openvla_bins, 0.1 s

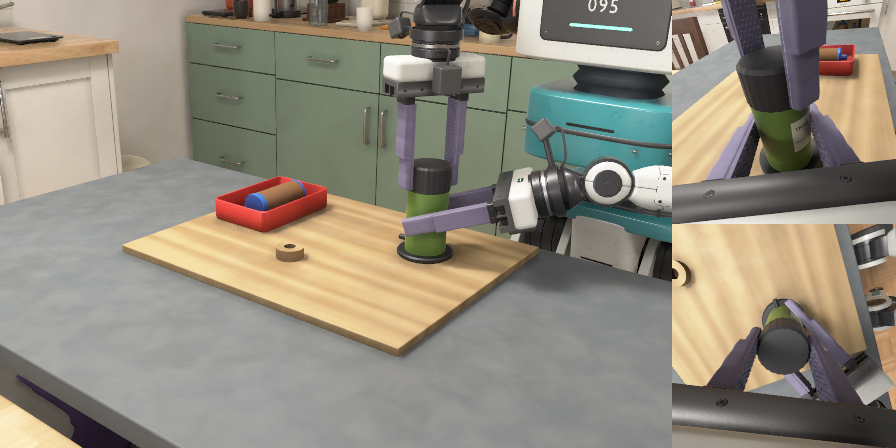R 128 -64 1046, -1 94 35, 93 -12 35, 58. L 114 -8 1070, -92 19 34, 26 -34 90, 57. Base. Camera 431, 1 -94 -35

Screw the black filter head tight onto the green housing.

128 128 128 128 128 128 180 128 128 128 128 128 128 194 128 128 128
